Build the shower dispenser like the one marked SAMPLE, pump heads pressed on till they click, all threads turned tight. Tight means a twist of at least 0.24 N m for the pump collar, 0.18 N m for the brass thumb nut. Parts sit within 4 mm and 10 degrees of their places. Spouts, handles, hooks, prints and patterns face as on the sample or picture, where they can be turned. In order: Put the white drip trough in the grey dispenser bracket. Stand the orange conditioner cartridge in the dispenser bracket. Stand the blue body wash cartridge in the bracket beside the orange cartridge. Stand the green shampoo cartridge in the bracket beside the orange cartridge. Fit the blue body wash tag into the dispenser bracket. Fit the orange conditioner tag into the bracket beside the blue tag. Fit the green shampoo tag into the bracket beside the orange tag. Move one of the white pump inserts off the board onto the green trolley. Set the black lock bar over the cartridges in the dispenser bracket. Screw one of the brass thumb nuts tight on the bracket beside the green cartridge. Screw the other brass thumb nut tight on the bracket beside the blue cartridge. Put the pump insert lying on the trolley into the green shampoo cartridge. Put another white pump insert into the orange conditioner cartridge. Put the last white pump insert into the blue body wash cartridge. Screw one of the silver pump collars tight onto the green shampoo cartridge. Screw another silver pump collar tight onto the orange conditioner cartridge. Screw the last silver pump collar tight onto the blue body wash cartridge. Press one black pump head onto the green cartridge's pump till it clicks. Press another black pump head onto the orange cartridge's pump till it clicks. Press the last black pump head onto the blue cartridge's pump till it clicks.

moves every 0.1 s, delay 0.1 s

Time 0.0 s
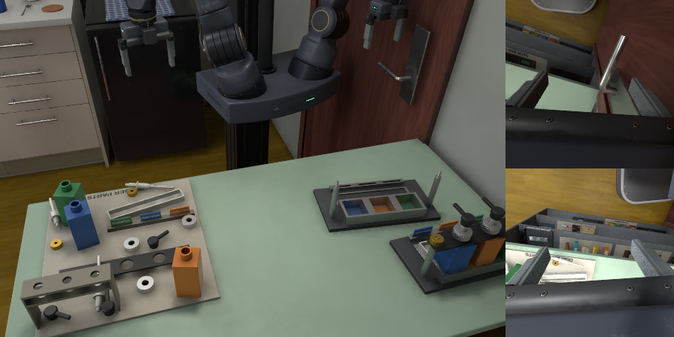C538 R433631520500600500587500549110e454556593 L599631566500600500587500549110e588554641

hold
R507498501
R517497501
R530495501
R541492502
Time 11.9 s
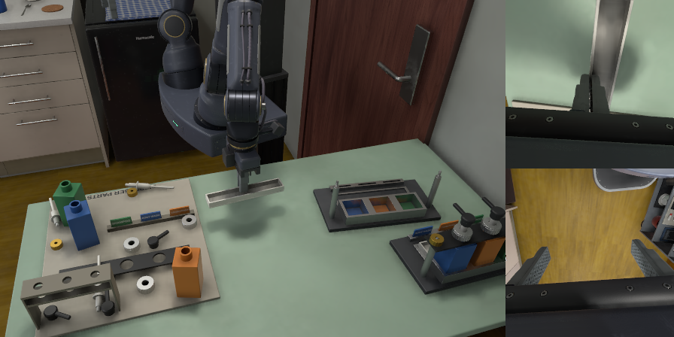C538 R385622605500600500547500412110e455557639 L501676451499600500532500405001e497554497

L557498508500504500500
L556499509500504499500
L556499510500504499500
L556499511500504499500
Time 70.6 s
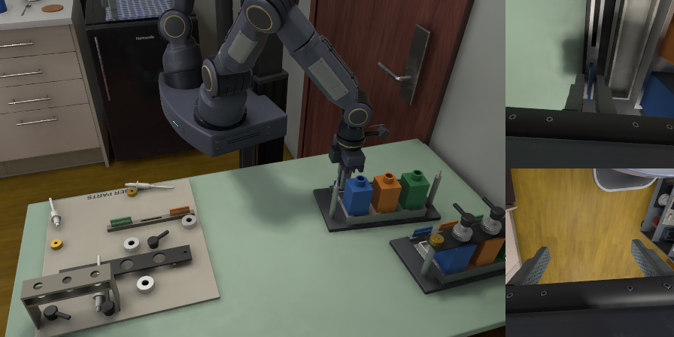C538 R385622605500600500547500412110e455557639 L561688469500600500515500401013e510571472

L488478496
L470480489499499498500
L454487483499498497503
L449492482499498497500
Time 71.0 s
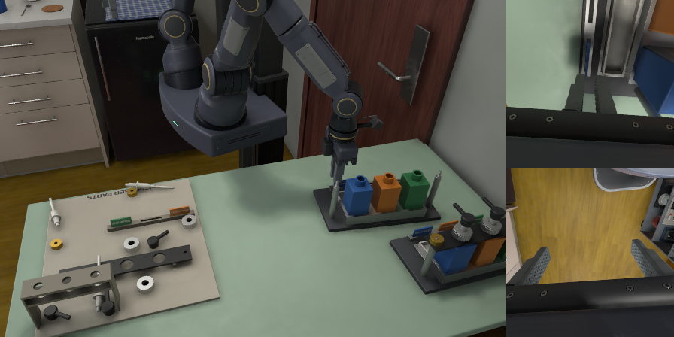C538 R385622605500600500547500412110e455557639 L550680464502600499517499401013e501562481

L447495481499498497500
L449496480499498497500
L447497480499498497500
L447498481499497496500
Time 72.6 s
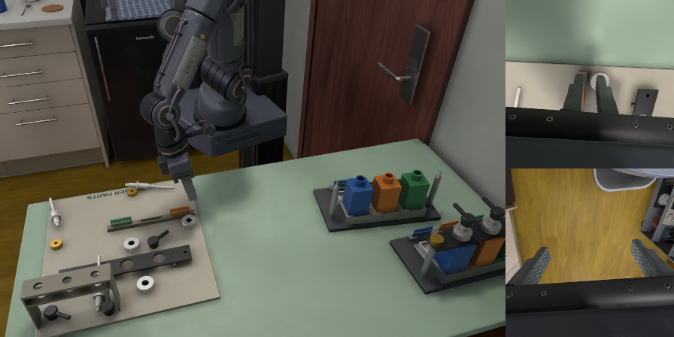C538 R385622605500600500547500412110e455557639 L463676444522597494526488404016e485559484

L477506498
L491503499
hold
hold
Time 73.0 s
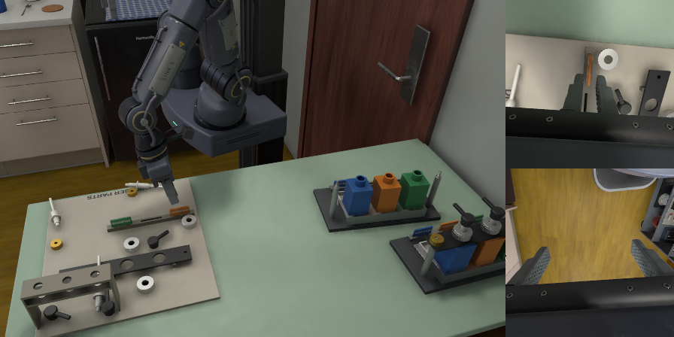C538 R385622605500600500547500412110e455557639 L454679443523597494527488404016e478561479

hold
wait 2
L502500500
hold
hold
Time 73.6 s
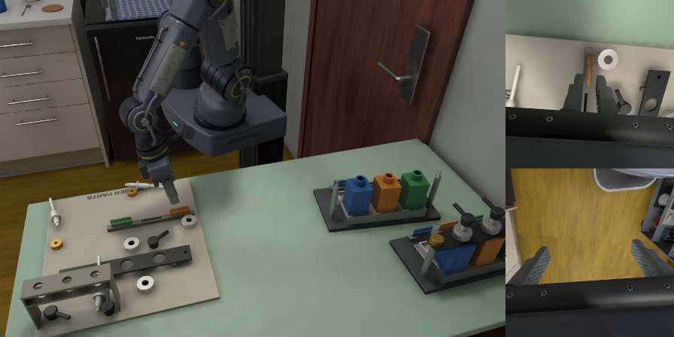C538 R385622605500600500547500412110e455557639 L455679443523597494527488404016e478561479

L501499501
hold
L501502500502499500500
L502507500505499501500
L503513500507500502500
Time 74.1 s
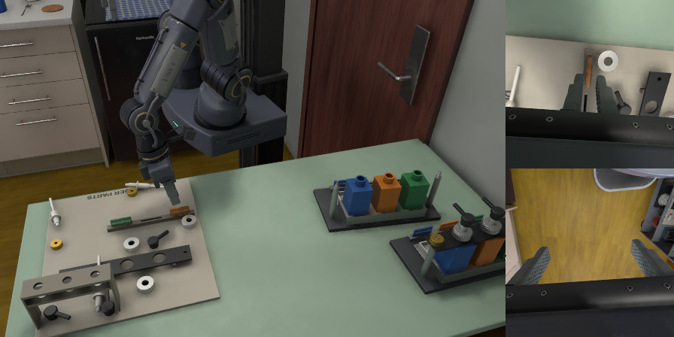C538 R385622605500600500547500412110e455557639 L455680443523597498527492404016e478562478

L504517500507500503500
L505519501505500502500
L504517501
L503511501
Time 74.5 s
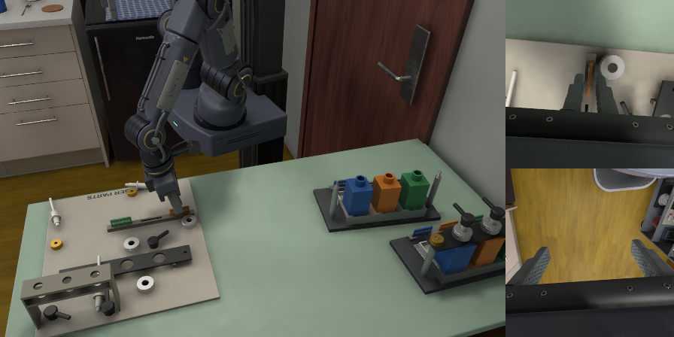C538 R385622605500600500547500412110e455557639 L457687443520598505527499404016e475566472

hold
hold
L500499501500500500483
hold
hold
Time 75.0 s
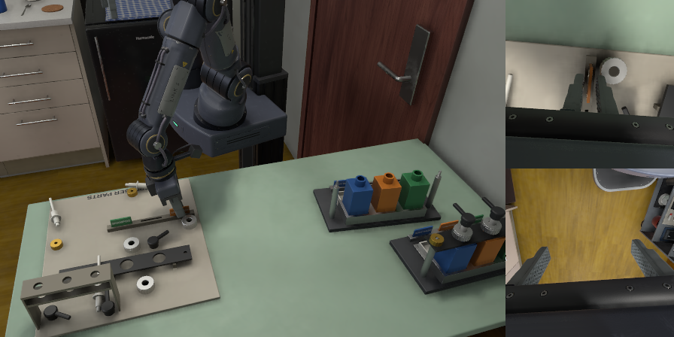C538 R385622605500600500547500412110e455557639 L457689443520598505527499404016e475566472

hold
hold
hold
hold
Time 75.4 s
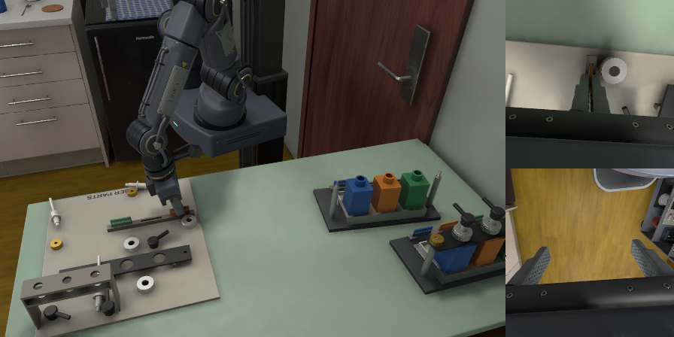C538 R385622605500600500547500412110e455557639 L457689443520598505527499404002e475566472

hold
L501492501
L504484501
L515480504
L529482507
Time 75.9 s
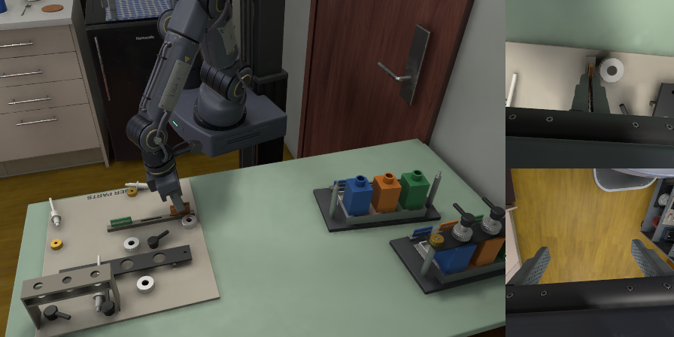C538 R385622605500600500547500412110e455557639 L458685443520598505527499404002e477565474

L542485511500501500500
L550488513
L554492513500501500500
L554494513500502500500
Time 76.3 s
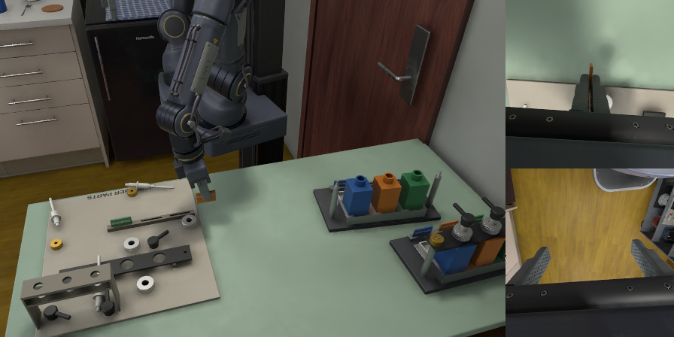C538 R385622605500600500547500412110e455557639 L479679448520598505526499404002e490558485

L555495513
L554496513500502499500
L554497513
L553496513500502499500
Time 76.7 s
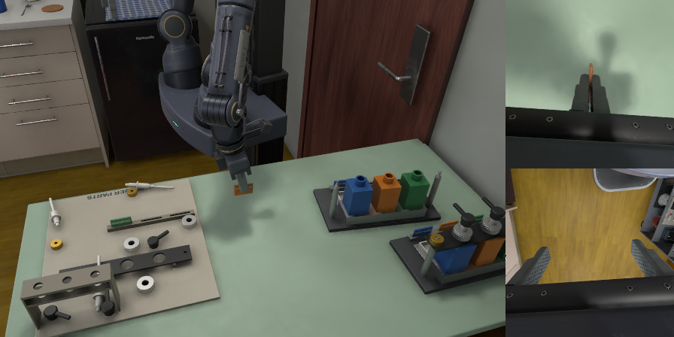C538 R385622605500600500547500412110e455557639 L502677453520598504524499403002e496555494

L555496513
L555496513500502500500
L555497513
L555496513500502499500
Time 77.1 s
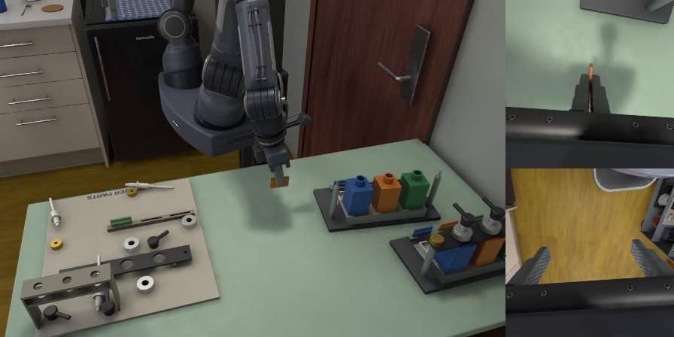C538 R385622605500600500547500412110e455557639 L525676459520598504522499402002e497554498

L553496513500502499500
L554496513
L554498513501502500500
L554499512501503500500
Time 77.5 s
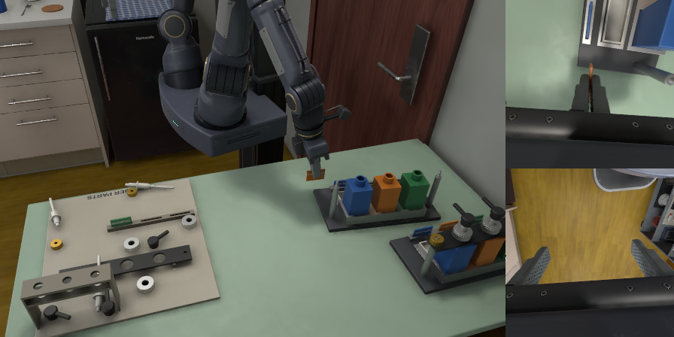C538 R385622606500600500547500412110e455557639 L547675464520598504520500402002e497556492

L554501512
L553503513500502499500
L551509513500502499500
L544514511500502500500
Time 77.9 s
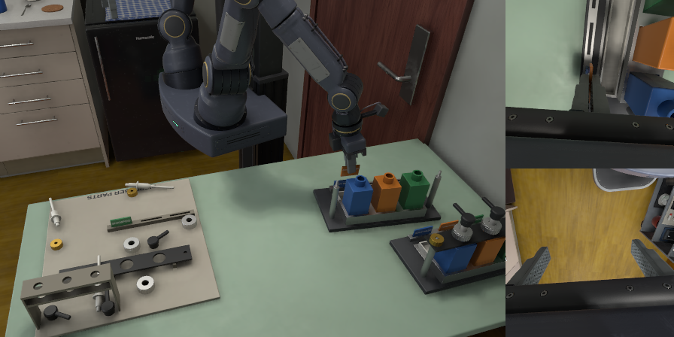C538 R385622605500600500547500412110e455557639 L570676469520598504517500402002e503564478

L531517508
L516516504e519512494
L506510502e511505500
Le503500501
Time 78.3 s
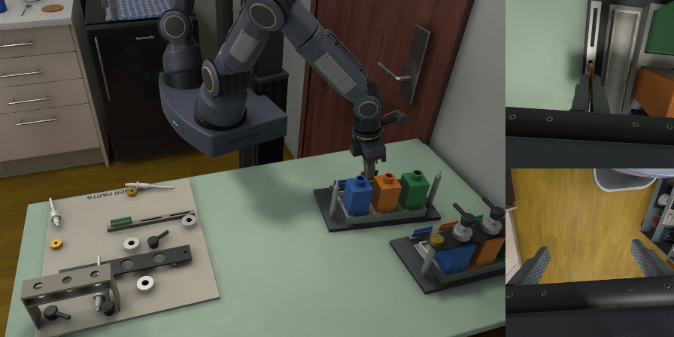C538 R385622605500600500547500412110e455557639 L579683471520598503516500401002e512570474

hold
hold
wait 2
L498499501
hold
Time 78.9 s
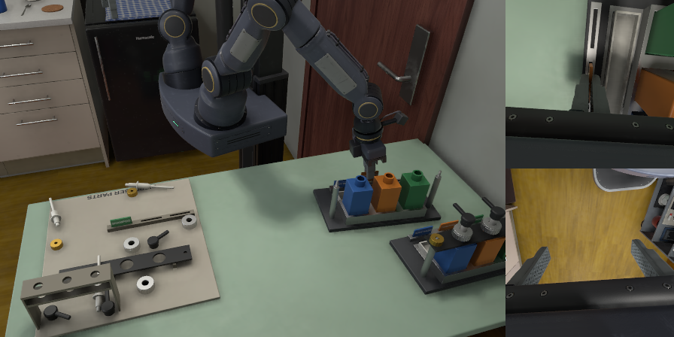C538 R385622605500600500547500412110e455557639 L579683471520598503516500401002e512570474

hold
hold
L499500500500501499500
L499502500499501499500
L500504500
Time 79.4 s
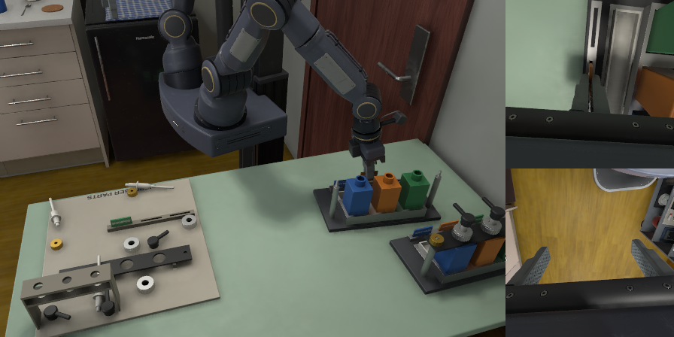C538 R385622605500600500547500412110e455557639 L578683471521598503515500401002e511570474

L500505500e506501502
L500505500e506500503
L500505501e505501502
L499505501e504502501
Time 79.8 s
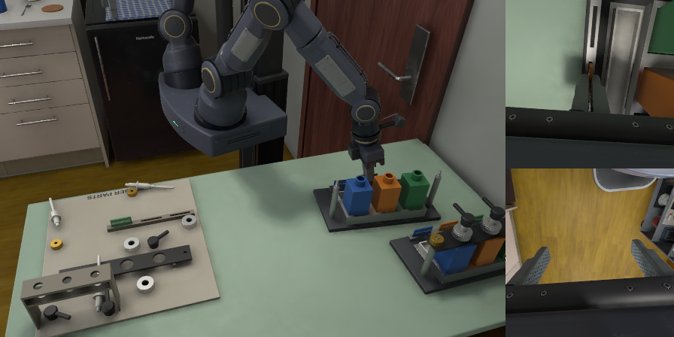C538 R385622605500600500547500412110e455557639 L579686471521598502515499401002e514571475

L499505500e504501501
L499504500e504501501
L499504500
L499503500
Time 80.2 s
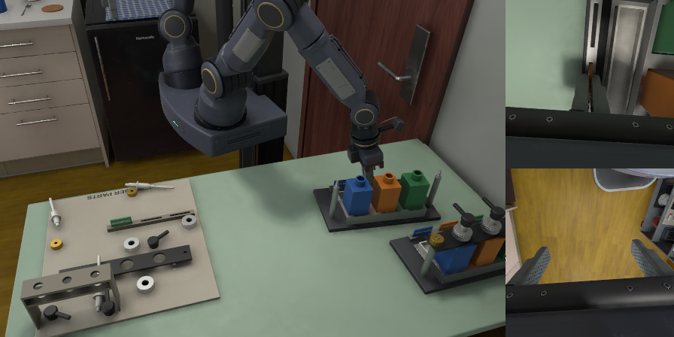C538 R385621605500600500547500412110e455557639 L578687471521598502515499401002e515571475

hold
hold
L500499500
hold
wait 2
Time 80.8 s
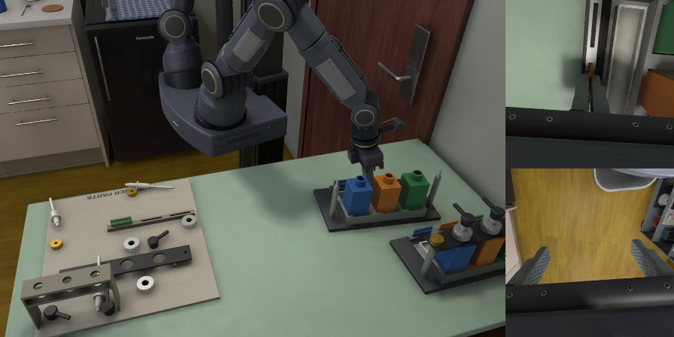C538 R385622605500600500547500412110e455557639 L579688471521598503515499401002e515571475

L499500501500500500511
hold
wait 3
L500499500
hold
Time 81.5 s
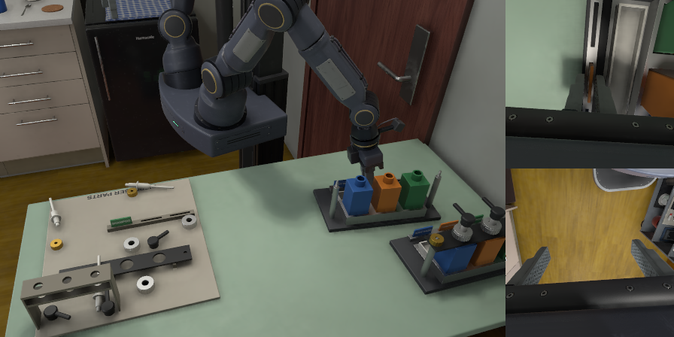C538 R385622605500600500547500412110e455557639 L578688471521598503515499401013e515571475

L500492500
L499482501
L486476497500500499500
L467476493500500498510
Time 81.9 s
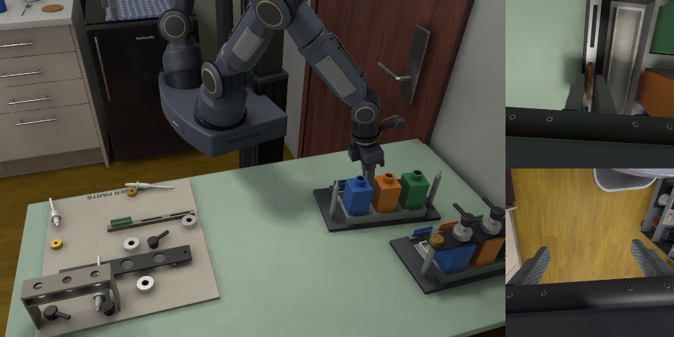C538 R385621605500600500547500412110e455557639 L579685471521598503515499401013e514570476

L454482489501500498500
L449489488501499497500
L446495487501498496500
L447497487501498496500
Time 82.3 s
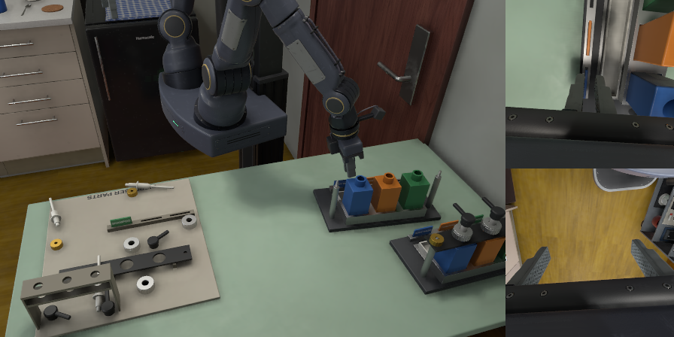C538 R385622605500600500547500412110e455557639 L559677466525597504516500401022e499559487

L446498487501499497500
L447499487501499497500
L447500487501498496500
L446500487501498496500
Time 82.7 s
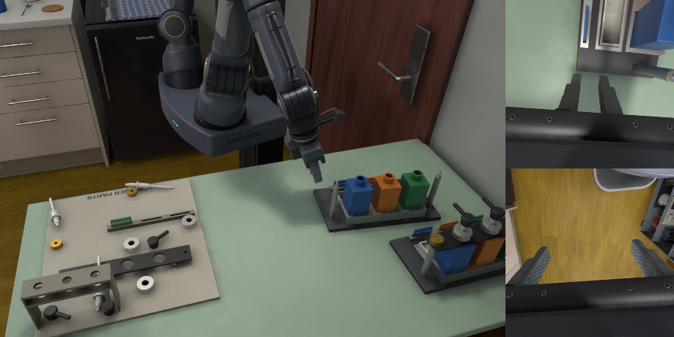C538 R385622605500600500547500412110e455557639 L537676461530595505517500402023e497555495

L446500487501498496500
L447500487501498497500
L446500487501498497500
L446499487501498497500
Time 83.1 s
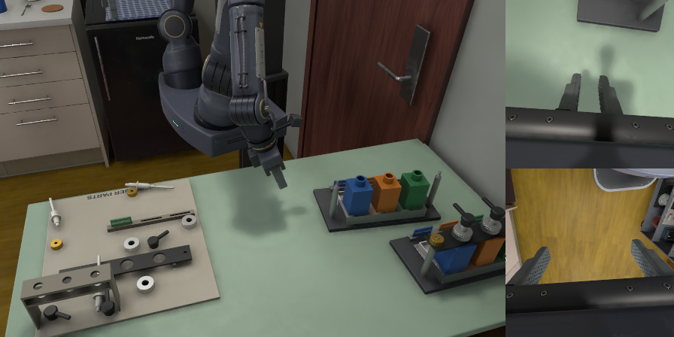C538 R385622605500600500547500412110e455557639 L514676455536593508520501402023e495556492

L446499487501498496500
L445500487501499496500
L446500487500499497500
L448500488500498497500
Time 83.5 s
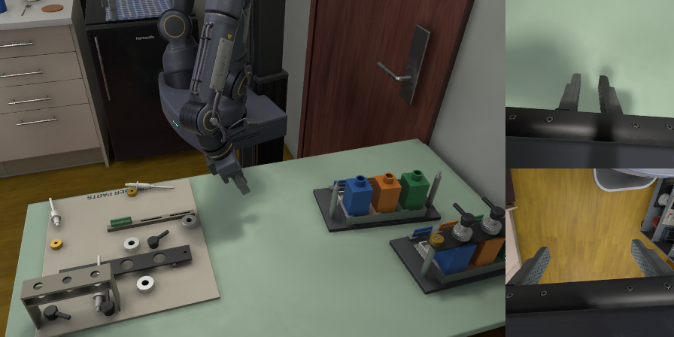C538 R385622605500600500547500412110e455557639 L494676450541591509521501402023e490558485

L447500488501498497500
L446500487501499496500
L447499487501499496500
L447499487501499497500e469518480
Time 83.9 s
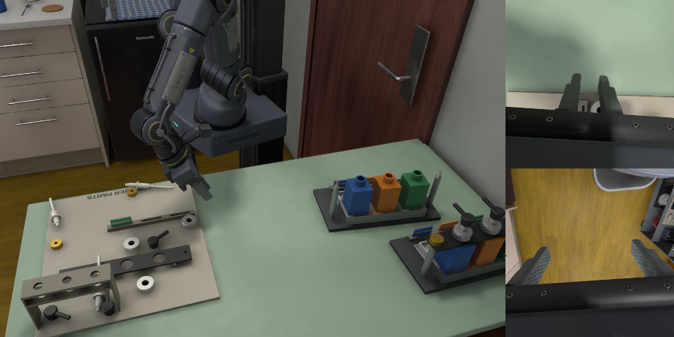C538 R385622605500600500547500412110e455557639 L469676444546588511524500403023e474565473

L447500488501499497500e468520482
L448500488500499497500e465522484
L447500488500499496500
L448500487500499496500
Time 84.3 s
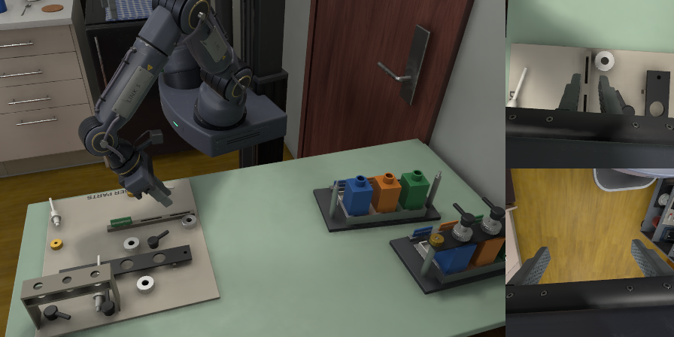C538 R385622605500600500547500412110e455557639 L446676439550585513525500403023e460574467

L447502487501499496500
L450503488501499497500
L457506490500499498500
L469508493
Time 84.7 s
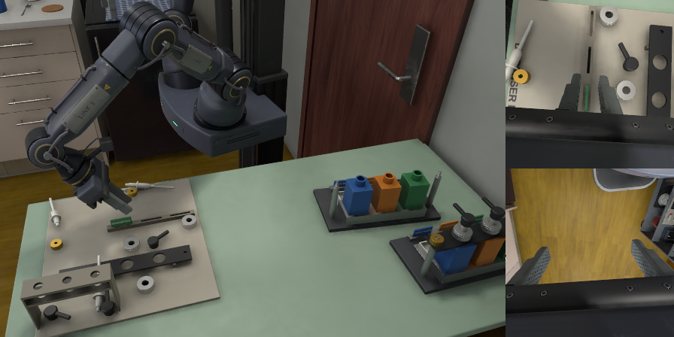C538 R385622605500600500547500412110e455557639 L426677434555582515527500404023e447585463

L483506495500500499500
L494502498
hold
hold
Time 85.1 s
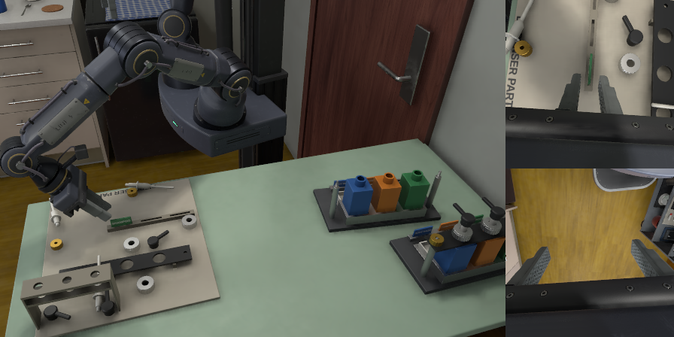C538 R385622605500600500547500412110e455557639 L417679432556581516527500404023e440592462

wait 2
L502499501
hold
L502499500
hold
